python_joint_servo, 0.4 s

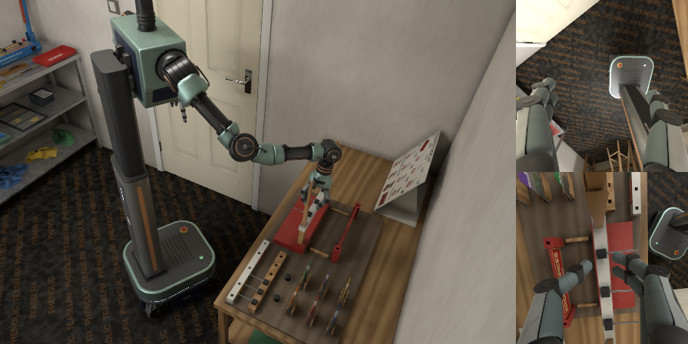R joints 22 47 59 33 -100 -140, 409 -633 219, -23 -9 -97, -46 89 3, 28, tips 0 -23 145, 12 22 146, -12 22 147. L joints -32 4 135 1 -103 89, 243 255 185, 0 4 -100, -5 -100 -4, 126, tips 0 75 145, 12 -74 147, -12 -74 147. Torso joints 916. Base. Camera -400 -1399 1329, 43 61 -66, 84 -54 5
right.servo_j([0.376, 0.823, 1.025, 0.578, -1.739, -2.451])
right.gripper.move(0.028)
right.move_thumb(0.000, -0.023, 0.145)
right.move_index(0.012, 0.022, 0.146)
right.move_middle(-0.012, 0.022, 0.147)
left.servo_j([-0.552, 0.066, 2.351, 0.013, -1.799, 1.560])
left.gripper.move(0.126)
left.move_thumb(0.000, 0.075, 0.145)
left.move_index(0.012, -0.074, 0.147)
left.move_middle(-0.012, -0.074, 0.147)
torso.move(0.916)
base.move(0.000, 0.000, 0.000)

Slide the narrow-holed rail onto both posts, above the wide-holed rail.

right.servo_j([0.278, 0.850, 1.155, 0.638, -1.757, -2.388])
right.gripper.move(0.036)
right.move_thumb(0.000, -0.029, 0.145)
right.move_index(0.012, 0.027, 0.146)
right.move_middle(-0.012, 0.027, 0.147)
left.servo_j([-0.555, 0.067, 2.353, 0.014, -1.797, 1.561])
